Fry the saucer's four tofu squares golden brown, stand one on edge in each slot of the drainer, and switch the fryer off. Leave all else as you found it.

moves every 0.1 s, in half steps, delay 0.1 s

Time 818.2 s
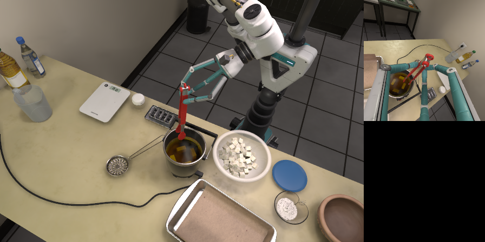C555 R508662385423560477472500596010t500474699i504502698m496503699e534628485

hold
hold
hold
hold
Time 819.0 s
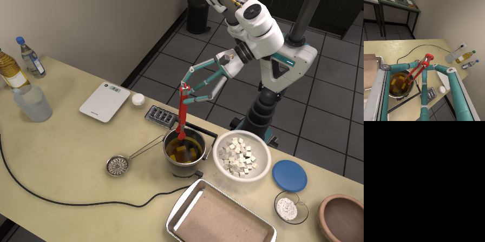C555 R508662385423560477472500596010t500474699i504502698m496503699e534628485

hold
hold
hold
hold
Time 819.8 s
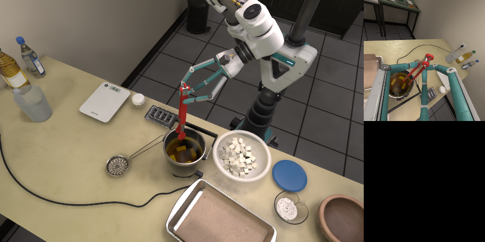C555 R508662385423560477472500596010t500474699i504502698m496503699e534628485

hold
hold
hold
hold
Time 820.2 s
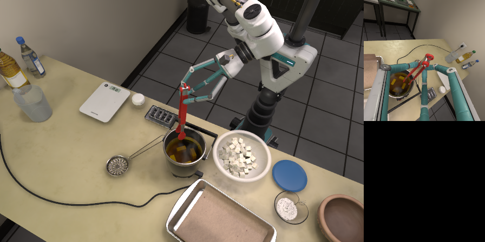C555 R508662385423560477472500596010t500474699i504502698m496503699e534628485

hold
hold
hold
hold
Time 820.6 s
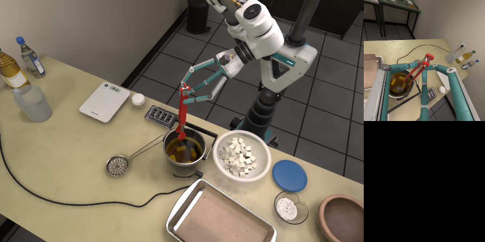C555 R508662385423560477472500596010t500474699i504502698m496503699e534628485

hold
hold
hold
hold
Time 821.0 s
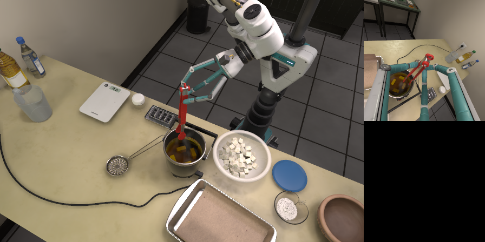C555 R508662385423560477472500596010t500474699i504502698m496503699e534628485

hold
hold
hold
hold
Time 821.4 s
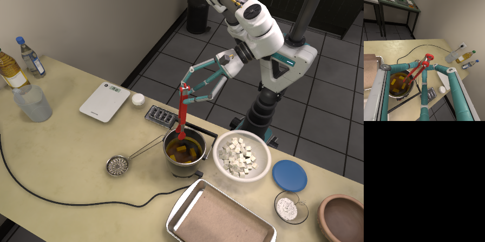C555 R508662385423560477472500596010t500474699i504502698m496503699e534628485

hold
hold
hold
hold
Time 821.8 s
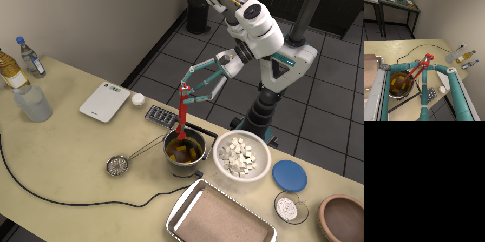C555 R508662385423560477472500596010t500474699i504502698m496503699e534628485

hold
hold
hold
hold
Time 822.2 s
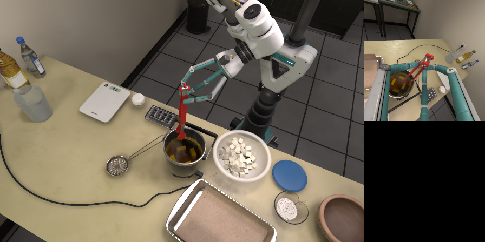C555 R508662385423560477472500596010t500474699i504502698m496503699e534628485

hold
hold
hold
hold
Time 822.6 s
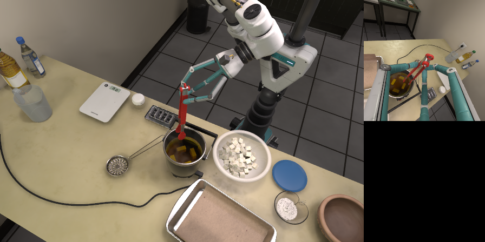C555 R508662385423560477472500596010t500474699i504502698m496503699e534628485

hold
hold
hold
hold
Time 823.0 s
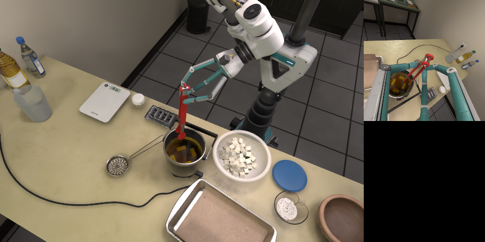C555 R508662385423560477472500596010t500474699i504502698m496503699e534628485

hold
hold
hold
hold
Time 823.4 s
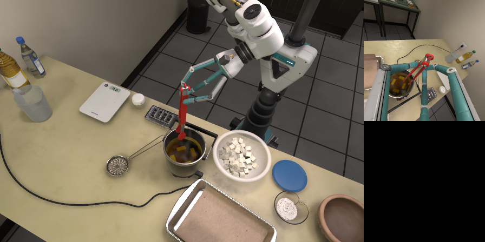C555 R508662385423560477472500596010t500474699i504502698m496503699e534628485

hold
hold
hold
hold
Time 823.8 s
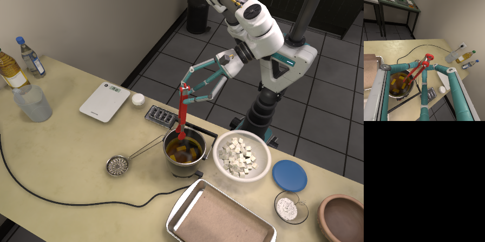C555 R508662385423560477472500596010t500474699i504502698m496503699e534628485

hold
hold
hold
hold
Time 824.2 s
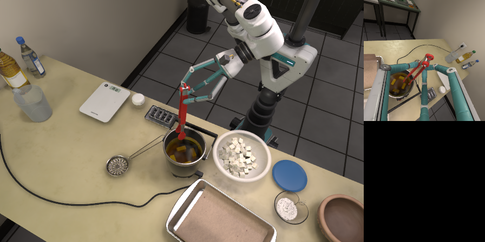C555 R508662385423560477472500596010t500474699i504502698m496503699e534628485

hold
hold
hold
hold
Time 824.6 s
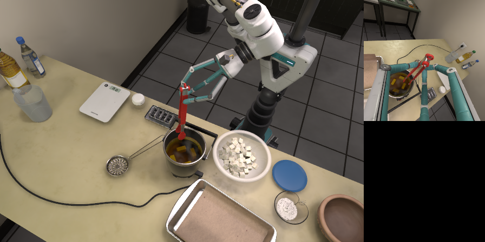C555 R508662385423560477472500596010t500474699i504502698m496503699e534628485

hold
hold
hold
hold
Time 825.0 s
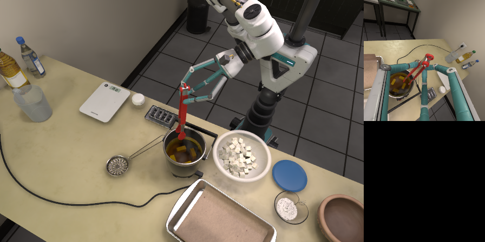C555 R508662385423560477472500596010t500474699i504502698m496503699e534628485

hold
hold
hold
hold
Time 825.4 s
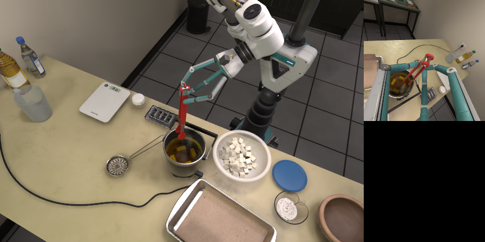C555 R508662385423560477472500596010t500474699i504502698m496503699e534628485

hold
hold
hold
hold
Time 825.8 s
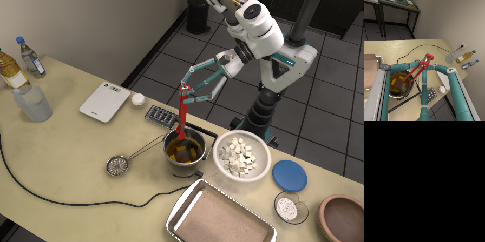C555 R508662385423560477472500596010t500474699i504502698m496503699e534628485

hold
hold
hold
hold
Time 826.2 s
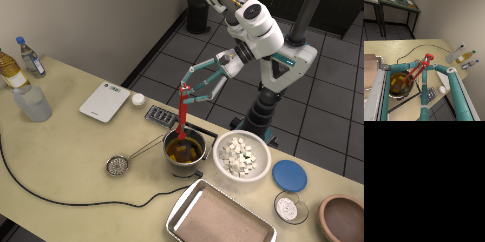C555 R508662385423560477472500596010t500474699i504502698m496503699e534628485

hold
hold
hold
hold
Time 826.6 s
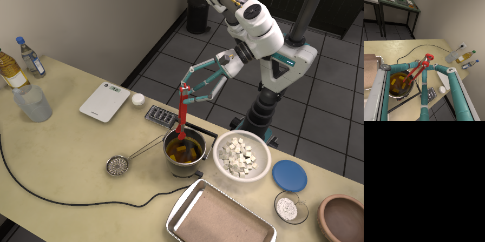C555 R508662385423560477472500596010t500474699i504502698m496503699e534628485

hold
hold
hold
hold
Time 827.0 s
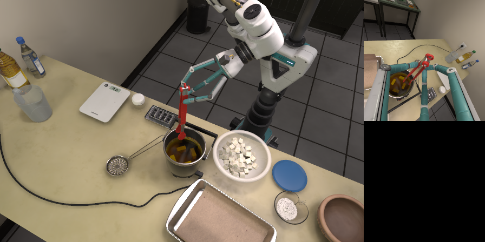C555 R508662385423560477472500596010t500474699i504502698m496503699e534628485

hold
hold
hold
hold
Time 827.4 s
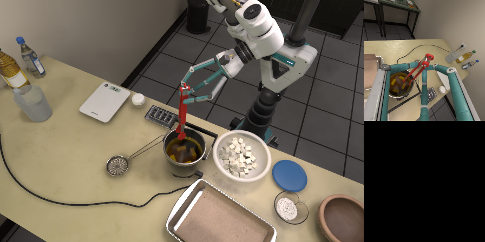C555 R508662385423560477472500596010t500474699i504502698m496503699e534628485

hold
hold
hold
hold
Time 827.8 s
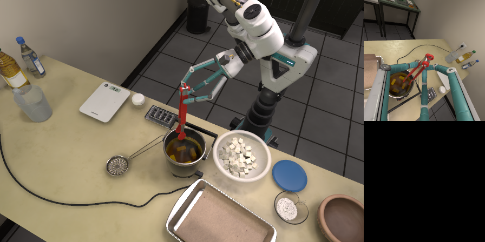C555 R508662385423560477472500596010t500474699i504502698m496503699e534628485

hold
hold
hold
hold
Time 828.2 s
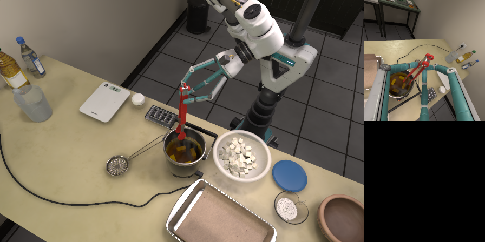C555 R508662385423560477472500596010t500474699i504502698m496503699e534628485

hold
hold
hold
hold
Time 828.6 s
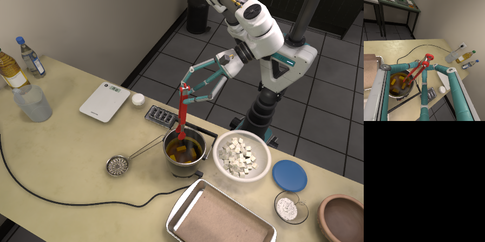C555 R508662385423560477472500596010t500474699i504502698m496503699e534628485

hold
hold
hold
hold
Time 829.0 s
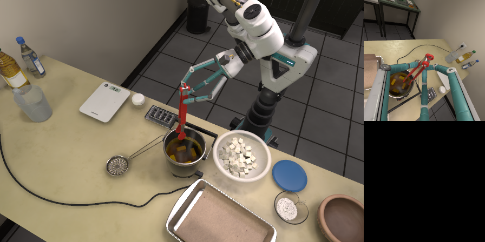C555 R508662385423560477472500596010t500474699i504502698m496503699e534628485

hold
hold
hold
hold
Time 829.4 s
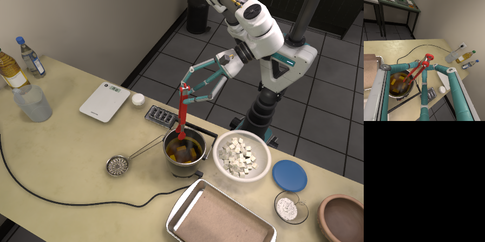C555 R508662385423560477472500596010t500474699i504502698m496503699e534628485

hold
hold
hold
hold
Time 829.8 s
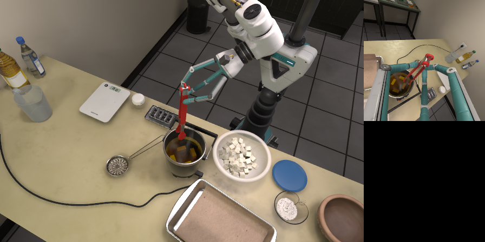C555 R508662385423560477472500596010t500474699i504502698m496503699e534628485

hold
hold
hold
hold
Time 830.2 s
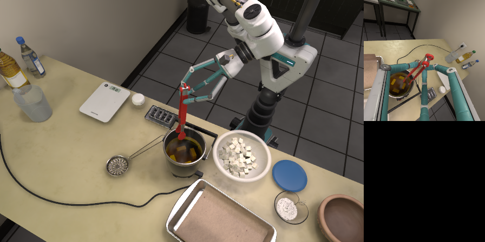C555 R508662385423560477472500596010t500474699i504502698m496503699e534628485

hold
hold
hold
hold
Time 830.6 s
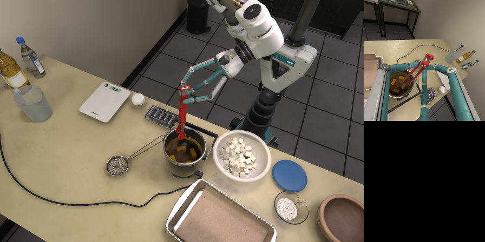C555 R508662385423560477472500596010t500474699i504502698m496503699e534628485

hold
hold
hold
hold
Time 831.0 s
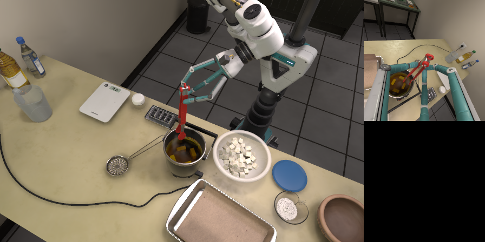C555 R508662385423560477472500596010t500474699i504502698m496503699e534628485

hold
hold
hold
hold
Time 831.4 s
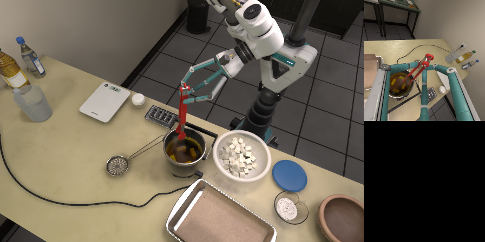C555 R508662385423560477472500596010t500474699i504502698m496503699e534628485

hold
hold
hold
hold
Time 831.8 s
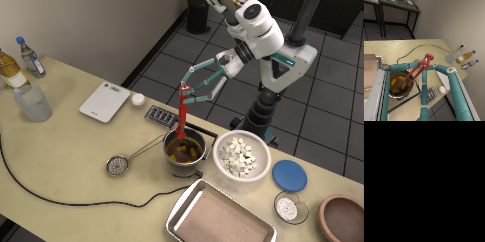C555 R508662385423560477472500596010t500474699i504502698m496503699e534628485

hold
hold
hold
hold
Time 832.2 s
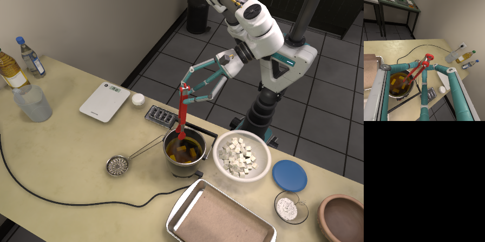C555 R508662385423560477472500596010t500474699i504502698m496503699e534628485

hold
hold
hold
hold
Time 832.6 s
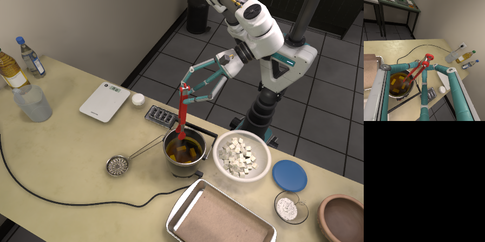C555 R508662385423560477472500596010t500474699i504502698m496503699e534628485

hold
hold
hold
hold
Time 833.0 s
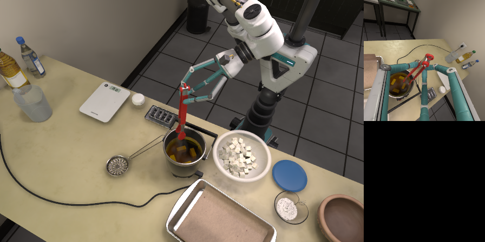C555 R508662385423560477472500596010t500474699i504502698m496503699e534628485

hold
hold
hold
hold
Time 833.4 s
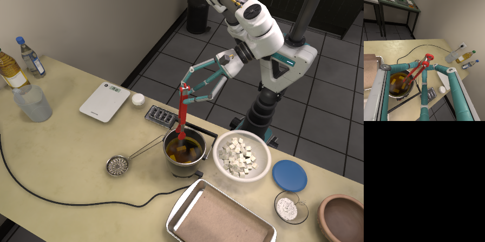C555 R508662385423560477472500596010t500474699i504502698m496503699e534628485

hold
hold
hold
hold
